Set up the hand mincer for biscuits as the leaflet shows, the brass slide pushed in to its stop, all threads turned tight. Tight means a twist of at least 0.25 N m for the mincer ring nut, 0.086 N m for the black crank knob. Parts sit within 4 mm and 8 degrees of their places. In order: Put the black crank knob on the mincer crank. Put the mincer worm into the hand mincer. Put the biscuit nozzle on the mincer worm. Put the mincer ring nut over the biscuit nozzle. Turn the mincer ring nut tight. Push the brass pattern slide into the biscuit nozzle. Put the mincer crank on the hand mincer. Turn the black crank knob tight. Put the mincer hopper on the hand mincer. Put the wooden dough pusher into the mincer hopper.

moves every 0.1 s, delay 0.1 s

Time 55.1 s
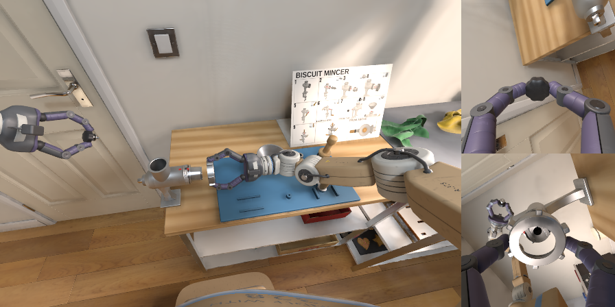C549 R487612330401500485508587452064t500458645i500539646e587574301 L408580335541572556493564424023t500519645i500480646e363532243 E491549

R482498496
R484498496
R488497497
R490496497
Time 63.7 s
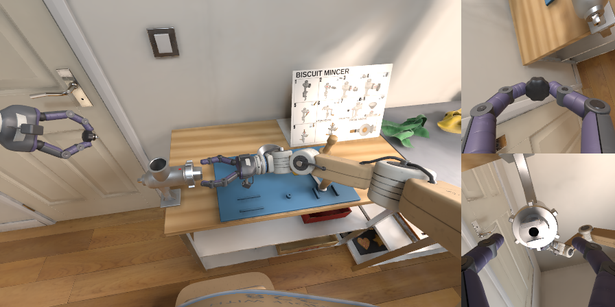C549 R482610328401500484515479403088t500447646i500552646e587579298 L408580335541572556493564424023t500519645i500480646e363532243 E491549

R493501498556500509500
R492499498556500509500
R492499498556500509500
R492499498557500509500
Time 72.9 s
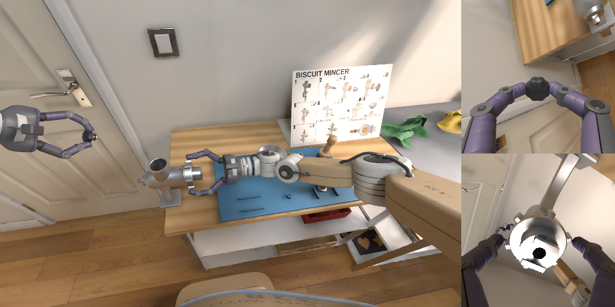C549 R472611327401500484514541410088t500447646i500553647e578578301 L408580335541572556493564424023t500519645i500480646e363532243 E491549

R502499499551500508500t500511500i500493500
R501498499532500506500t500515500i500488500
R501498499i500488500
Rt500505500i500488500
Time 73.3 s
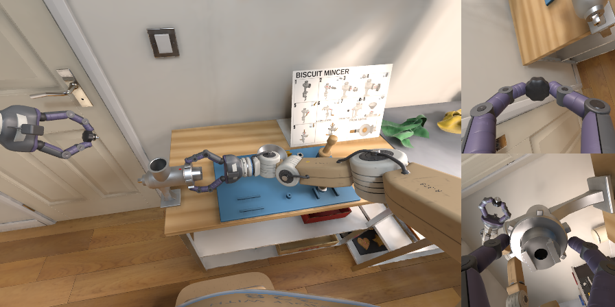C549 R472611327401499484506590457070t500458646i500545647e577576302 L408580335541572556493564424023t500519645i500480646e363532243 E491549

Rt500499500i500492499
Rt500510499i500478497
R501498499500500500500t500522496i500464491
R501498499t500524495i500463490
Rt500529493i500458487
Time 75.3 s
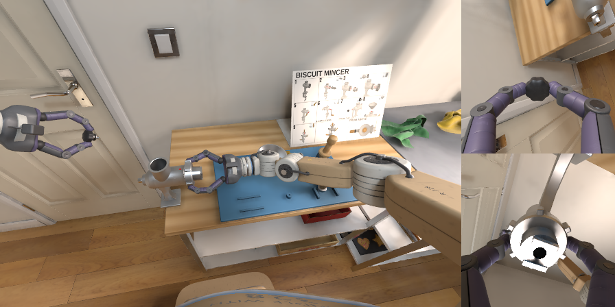C549 R472611328401499484515523404065t500459646i500541646e578579300 L408580335541572556493564424023t500519645i500480646e363532243 E491549

R502499501445500491500
R502500501444499491500
R502500501444499491500e494502500
R502500501445500491500
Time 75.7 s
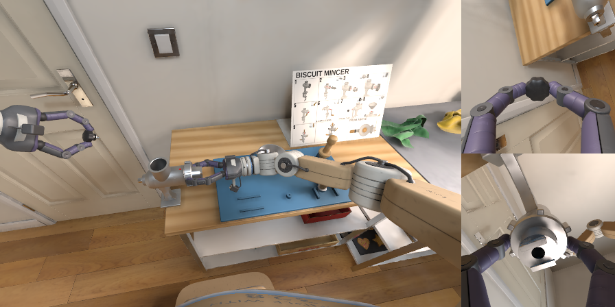C549 R472611328401500484514447416065t500460645i500541647e577581299 L408580335541572556493564424023t500519645i500480646e363532243 E491549

R502500500444500491500
R502500500444500491500
R502500500444500491500
R502500500445500491500
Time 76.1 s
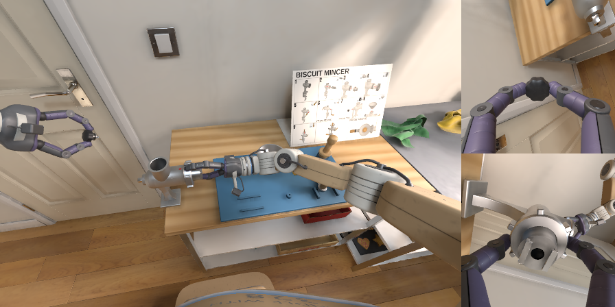C549 R472611328401500484504402478065t500460645i500541647e575582298 L408580335541572556493564424023t500519645i500480646e363532243 E491549

R502500499444500491500
R502500499445500492500
R502500499444500492500
R502500499444500491500
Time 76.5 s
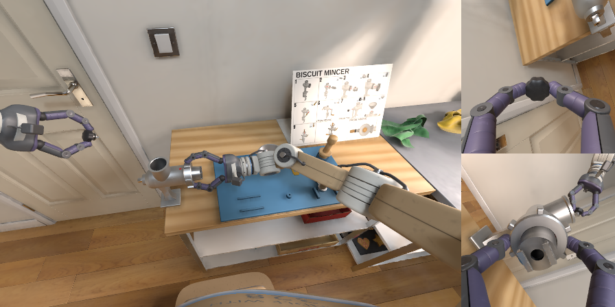C549 R472611328401499484492415552065t500460645i500541647e572584297 L408580335541572556493564424023t500519645i500480646e363532243 E491549

R502499499443499491500
R502499499444500491500
R502499499444500491500
R502499498444500491500
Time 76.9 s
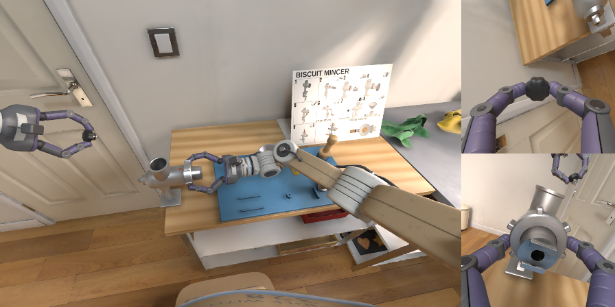C549 R472611328401499484484479596065t500459645i500541647e567585296 L408580335541572556493564424023t500519645i500480646e363532243 E491549

R502499498445500491500
R502498498444500491500e492496502
R502498498445500491500e494496503
R502498499444500491500
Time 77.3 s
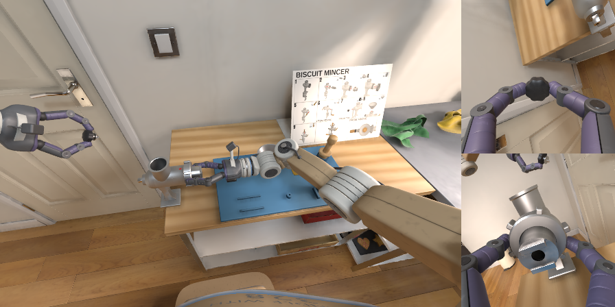C549 R472612328401499484486554583065t500459645i500540647e563585296 L408580335541572556493564424023t500519645i500480646e363532243 E491549

R502498499444500491500
R502497499444500491500e489490507
R502497499449500492500
R502498499467500495500
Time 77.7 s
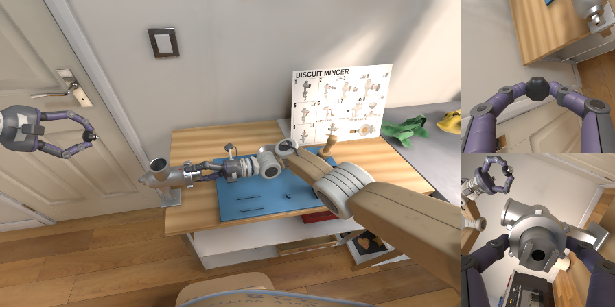C549 R472611327401500484497598519065t500458646i500540647e560582297 L408580335541572556493564424023t500519645i500480646e363532243 E491549

hold
hold
hold
R501498498
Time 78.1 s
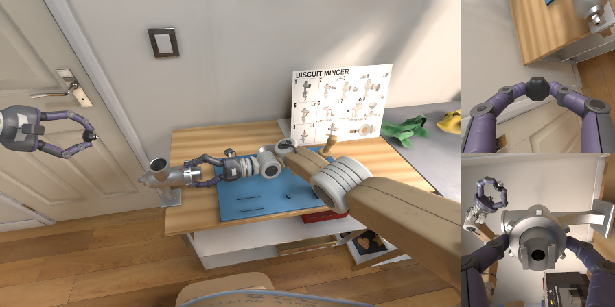C549 R472611327401499484501600490065t500458646i500540647e558580299 L408580335541572556493564424023t500519645i500480646e363532243 E491549

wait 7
Rt500520497i500470493
Rt500506499i500491499
Rt500499500i500501500
Rt500497500i500503500
Rt500496500i500505500
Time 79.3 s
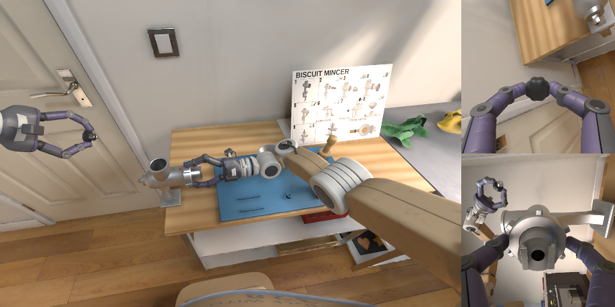C549 R471611327401500484501600490068t500457645i500541647e558580298 L408580335541572556493564424023t500519645i500480646e363532243 E491549

Rt500490500i500512500
R501497497t500490500i500510500
Rt500495501i500506500
hold
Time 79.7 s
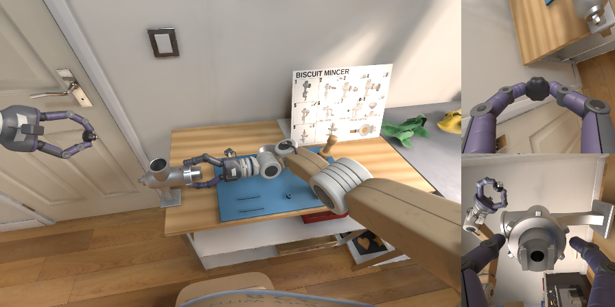C549 R471611327401499484501600490086t500448646i500551647e558580298 L408580335541572556493564423023t500519645i500480646e363532243 E491549

hold
R502497498505500501500t500501500
R502498498525500504500
R503499500545501507500
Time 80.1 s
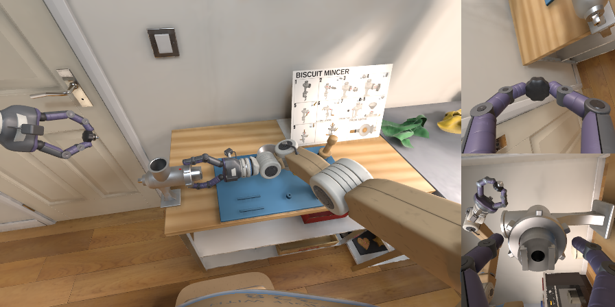C549 R471611327401499484501600492088t500447646i500552647e558581298 L408580335541572556493564424023t500519645i500480646e363532243 E491549

R503498499555501509500e513510495
R502498498558500509500
R501498497559500509500
R501498499558500510500
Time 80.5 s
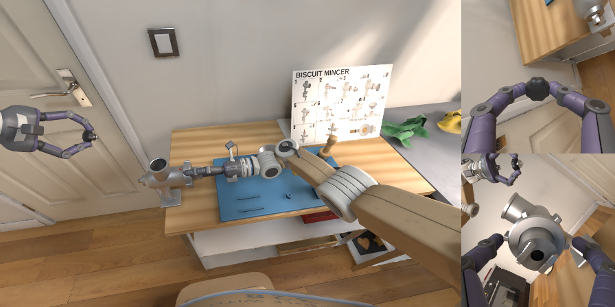C549 R472612328401500484490580559088t500447646i500552647e563584296 L408580335541572556493564424023t500519645i500480646e363532243 E491549

R501498499558500510500
R502498499558500510500
R501498498558501509500
R501498499558501509500
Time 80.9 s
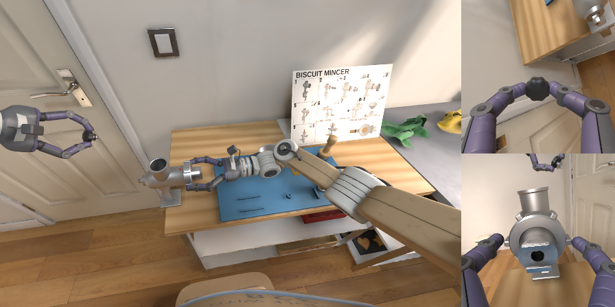C549 R472612327401499484484508598088t500447646i500552647e567585296 L408580335541572556493564424023t500519645i500480646e363532243 E491549

R501498499558500509500
R502498499558500509500
R502498499558500510500
R501498499559500510500
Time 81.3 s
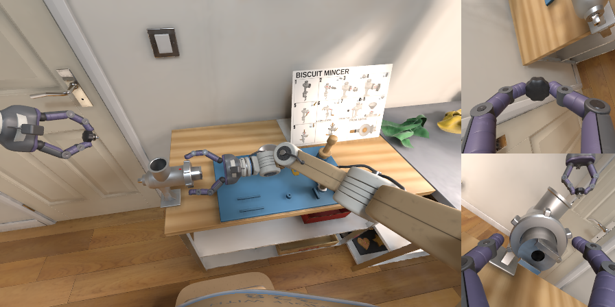C549 R472611328401500484488432572088t500447646i500552647e572585296 L408580335541572556493564424023t500519645i500480646e363532243 E491549

R501498500557500509500
R501498499557501509500
R502498499557501509500
R501498498557500509500
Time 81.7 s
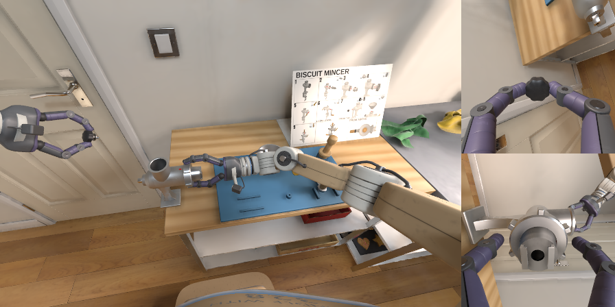C549 R472611328401500484500400497088t500447646i500552647e575583297 L408580335541572556493564424023t500519645i500480646e363532243 E491549

R501498498558500509500
R501498499553500509500t500507500i500493500
R501498499533500506500t500511500i500488500
R502498499513500502500t500510500i500488500
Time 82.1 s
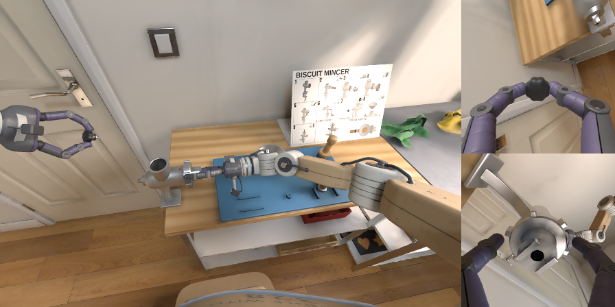C549 R472611327401500484512432427086t500449646i500551647e577581299 L408580335541572556493564424023t500519645i500480646e363532243 E491549

Rt500507500i500489500
Rt500493500i500495500
R501499499t500500499i500491499
Rt500512498i500477495
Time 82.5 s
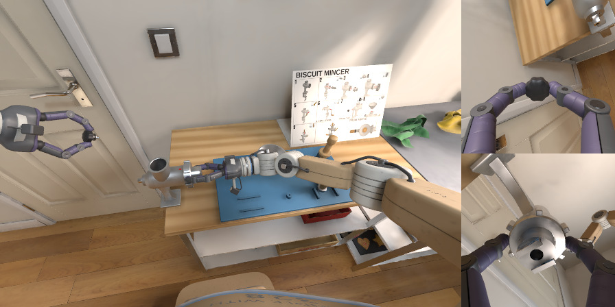C549 R472611327401500484513442420070t500454647i500541647e578580299 L408580335541572556493564424023t500519645i500480646e363532243 E491549

Rt500525496i500462489
Rt500524496i500461488
Rt500528495i500457486
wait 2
R502499500480501497500
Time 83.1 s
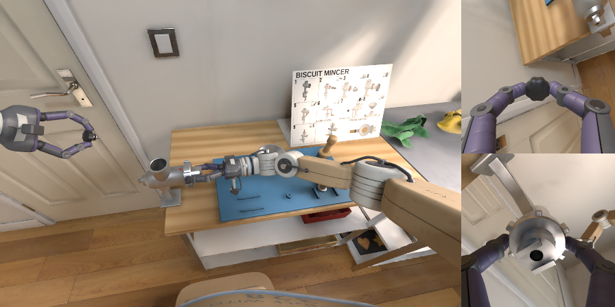C549 R472611327401500484513441420064t500458646i500539646e577581299 L408580335541572556493564424023t500519645i500480646e363532243 E491549

R502499500461501493500
R501499500451500492500
R501499500450500492500
R501499500448500492500
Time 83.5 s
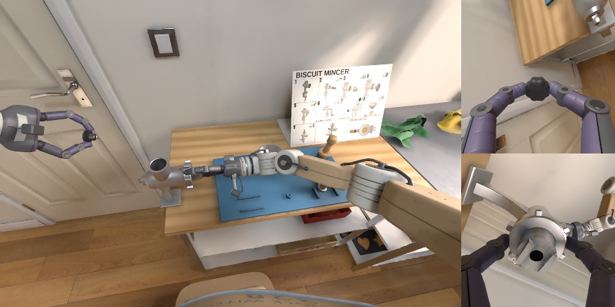C549 R471611328401500484506408460064t500458646i500539646e577582298 L408580335541572556493564424023t500519645i500480646e363532243 E491549

R501499500450500491500
R501500500449500491500e494501500
R502500500450500491500
R502500500449500491500
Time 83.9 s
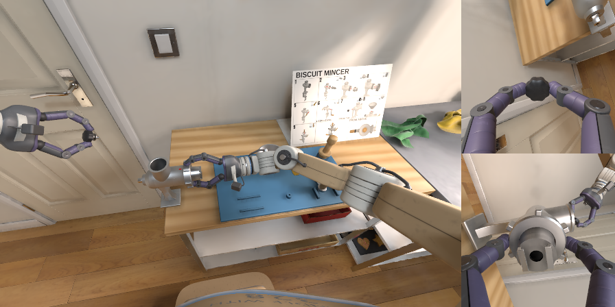C549 R471611328401500484495405530064t500458646i500539646e574583297 L408580335541572556493564424023t500519645i500480646e363532243 E491549

R501500500450500491500
R501500499450501491500
R502500499451500492500
R502500499462500494500
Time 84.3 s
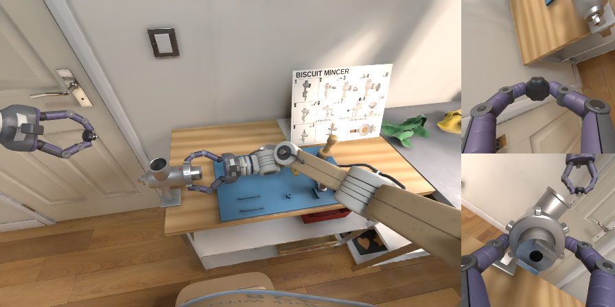C549 R471611328401501484486448584064t500458646i500539646e571584296 L408580335541572556493564424023t500519645i500480646e363532243 E491549

R502500499474500495500
R502500499480500496500
R502500499482500497500
R502500499482500497500
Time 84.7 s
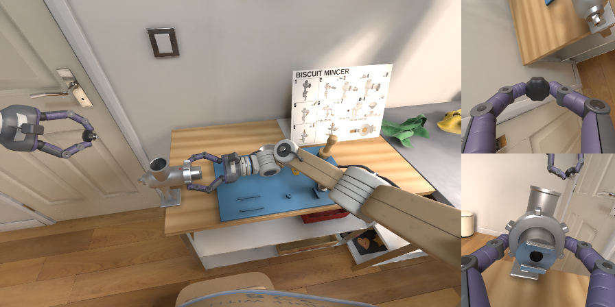C549 R471611328401500484484483597064t500458646i500538646e569585296 L408580335541572556493564424023t500519645i500480646e363532243 E491549

R502500498482500497500
R502500498482499497500
R502499498482499497500
R502499498482500496500
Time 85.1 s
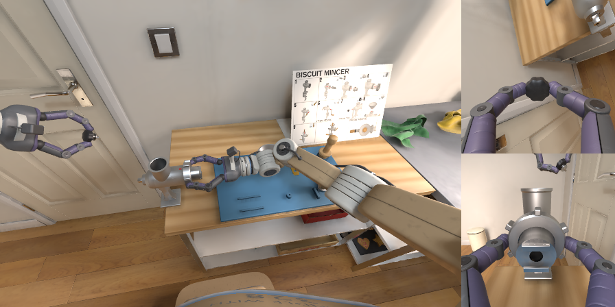C549 R471611328401500483483508598064t500457646i500538646e567584296 L408580335541572556493564424023t500519645i500480646e363532243 E491549

R502499498482500497500
R502499498488500498500
hold
hold
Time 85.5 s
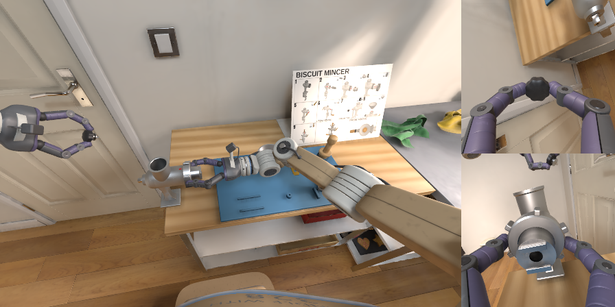C549 R471611328401500484485528595064t500457646i500538646e566584296 L408580335541572556493564424023t500519645i500480646e363532243 E491549

R502499498494499499500
R502499498489499498500
R502499498486500498500
R502499498487500498500
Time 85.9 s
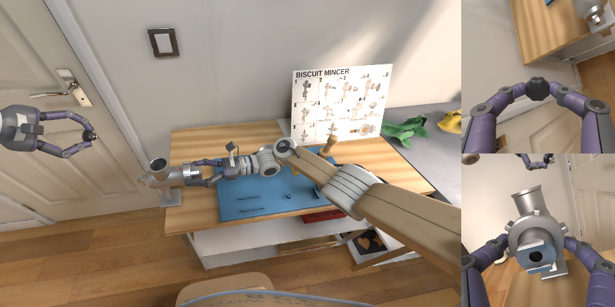C549 R471611328401500483485537592064t500457646i500538646e565584297 L408580335541572556493564424023t500519645i500480646e363532243 E491549

R502499498491500499500
R502499498495500499500
hold
hold
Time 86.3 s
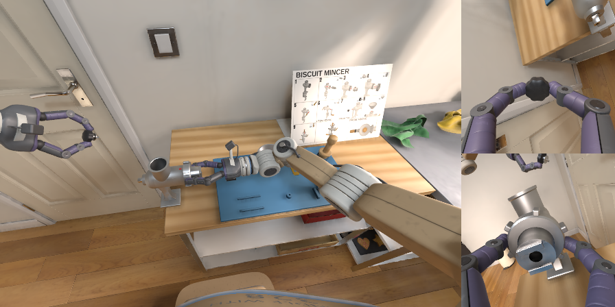C549 R471611328401500484486545588064t500457646i500538646e564584297 L408580335541572556493564424023t500519645i500480646e363532243 E491549

R501498499500500500500
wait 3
Rt500524495i500464489
Rt500510499i500484498
Rt500499500i500501500
Rt500498500i500503500
Rt500496500i500505500
Rt500494500i500510500
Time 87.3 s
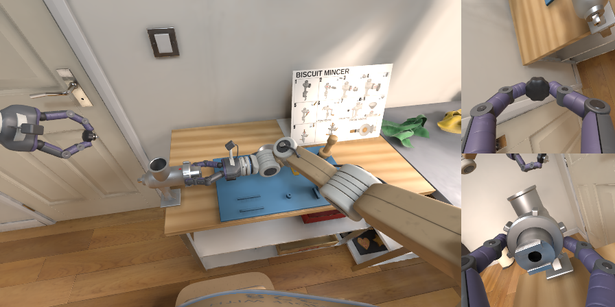C549 R471611328401500484486545588069t500454646i500539647e564584297 L408580335541572556493564423023t500519645i500480646e363532243 E491549

Rt500494500
Rt500499500i500506500
R502498497t500506500i500497500
R512498499499500500500t500508500
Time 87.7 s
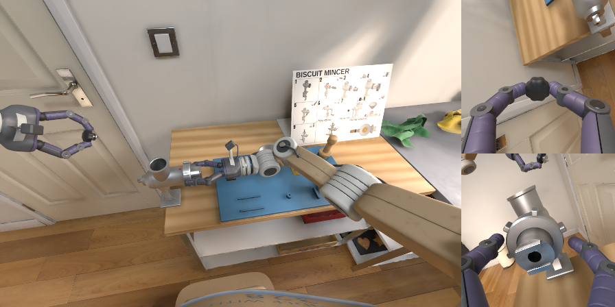C549 R471611328401500484486545588083t500448646i500548647e564584296 L408580335541572556493564424023t500519645i500480646e363532243 E491549

R524498501t500504500i500497500
R537496505501498497500t500510500i500487499
R546492507505497492500t500516499i500477497e534490508
R549487510510495486500t500522496i500469493e543482511
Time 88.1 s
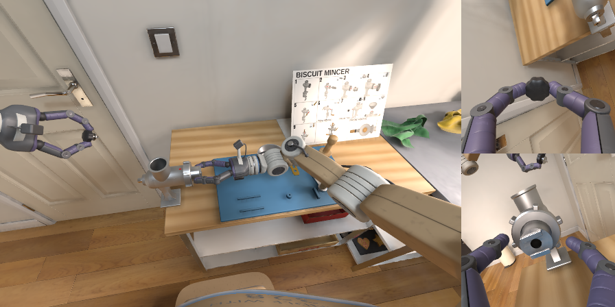C549 R480611329401502483486546588070t500456646i500542647e570584297 L408580335541572556493564424023t500519645i500480646e363532243 E491549

R548483510514493481500t500503500i500497501e543471515
R546479511516492478500t500508501i500495502e538458519
R548477513517492476500t500508502i500502504e535448520
R548478514517493476500e530442518
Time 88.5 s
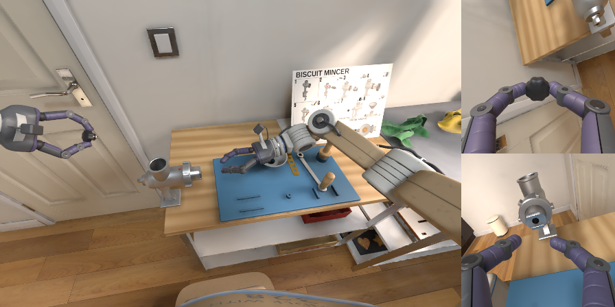C549 R499606334407530478488533594037t500470645i500524645e588574301 L408580335541572556492564424023t500519645i500480646e362532243 E491549

R548479515516494477500t500505500i500496500e523441514
R548478516515495478500t500507498i500488497e517441510
R548477517514496478500t500501500i500498500e511442505
R546477518512498479500t500499500e505444503
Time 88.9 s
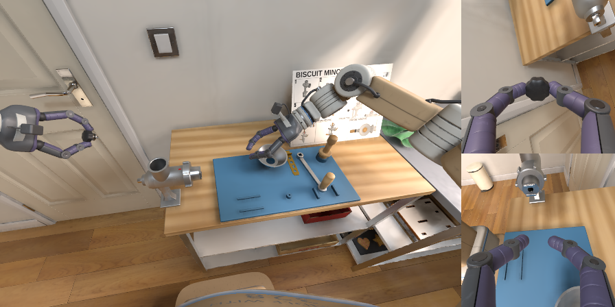C549 R517600340422559481488516598023t500480646i500521647e600550306 L408580335541572556493564424023t500519645i500480646e362532243 E491549

R545478519511499480500t500497501i500504501e501445501
R537482516508500483500e496457501
R525486511505501488500e493469500
R514492506503501493500
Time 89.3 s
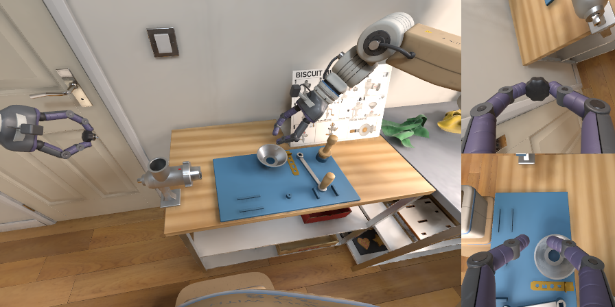C549 R537591349444583492489502599022t500481646i500519646e602530306 L408580335541572556492564424023t500519645i500480646e362532243 E491549

R505497502501500497500
R501499499
hold
hold
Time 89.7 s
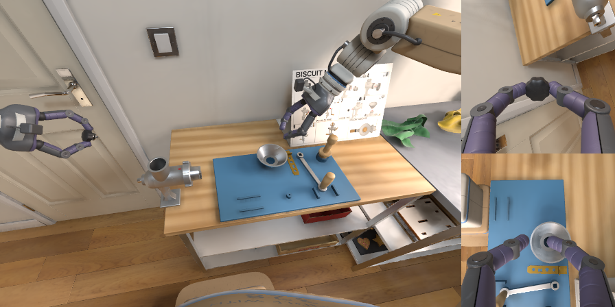C549 R541589351450586494489501599022t500480646i500519646e601525306 L408580335541572556493564424023t500519645i500480646e362532243 E491549

hold
R500499498
R499500498
hold
R500499498
hold
